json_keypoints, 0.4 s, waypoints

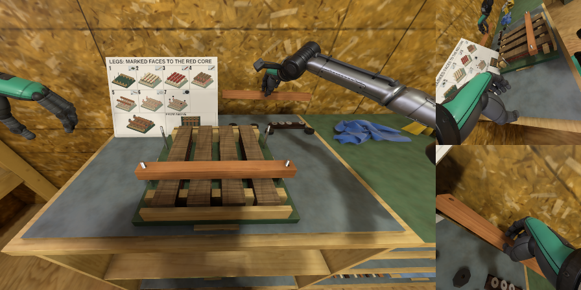R 783 -196 536, 36 1 -93, 93 1 36, 20, tips 16 41 122, 21 75 125, 4 77 126, -12 69 121, -28 73 109. L 474 390 558, 0 0 -100, -44 90 0, 55, tips 15 -12 124, 21 -82 126, 4 -81 125, -13 -82 122, -28 -84 109. Base. Head 0 26. Camera 191 0 741, 78 0 -63, 0 -100 0
{"right": {"points": [739.1, -197.5, 648.0, 764.1, -196.6, 529.0, 801.5, -196.3, 543.6], "thumb": [15.7, 40.6, 121.8], "index": [21.0, 74.7, 125.5], "middle": [3.8, 76.9, 125.8], "ring": [-12.3, 68.9, 120.8], "little": [-27.7, 73.1, 108.8]}, "left": {"points": [474.6, 390.3, 677.8, 457.9, 423.7, 557.7, 490.9, 356.5, 557.8], "thumb": [15.1, -11.8, 124.2], "index": [21.4, -81.8, 125.6], "middle": [3.9, -81.5, 125.3], "ring": [-12.7, -82.0, 122.0], "little": [-27.9, -83.8, 109.1]}, "base": [0.0, 0.0, 0.000], "head": [0.000, 0.452]}

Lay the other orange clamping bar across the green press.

{"right": {"points": [638.1, -181.3, 663.9, 669.4, -180.2, 547.4, 692.9, -179.9, 556.4], "thumb": [19.6, 71.5, 104.9], "index": [20.4, 51.5, 118.5], "middle": [4.1, 62.1, 120.7], "ring": [-12.1, 68.4, 120.5]}, "left": {"points": [474.2, 390.4, 678.0, 457.7, 423.7, 558.0, 490.5, 356.8, 558.0], "thumb": [15.1, -12.1, 124.2], "index": [21.4, -82.0, 125.6], "middle": [3.8, -82.2, 125.1], "ring": [-12.8, -82.5, 122.0], "little": [-27.8, -84.0, 109.1]}}
